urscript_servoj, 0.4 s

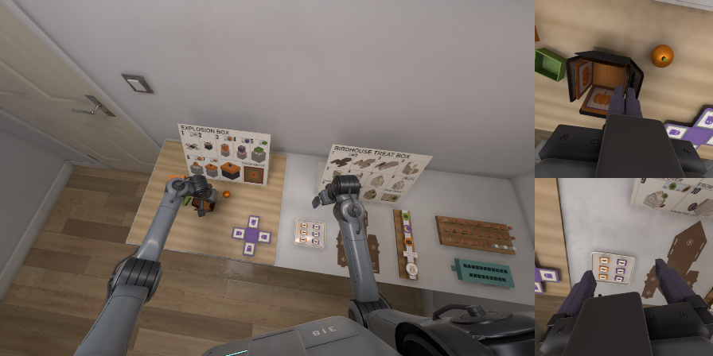R joints -12 -1 7 111 2 -99 -10, 359 -293 202, 0 0 -100, 0 -100 0, 94. L joints 28 15 -32 56 -55 -62 55, 502 207 96, 3 7 -100, -36 -93 -7, 6. Torso joints 762. Base. Camera 215 -11 989, 35 -7 -93, -20 -98 0
servoj([-0.2081, -0.0211, 0.1292, 1.9315, 0.0410, -1.7225, -0.1713]) # right
rq_move(0) # right
servoj([0.4866, 0.2701, -0.5671, 0.9724, -0.9601, -1.0838, 0.9615]) # left
rq_move(239) # left
set_torso([0.762])
set_base([0.000, 0.000, 0.0000])

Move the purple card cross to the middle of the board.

servoj([0.4793, 0.2687, -0.5327, 1.0092, -1.0160, -1.1204, 0.9954]) # left
rq_move(233) # left
set_base([0.000, 0.000, -0.0005])
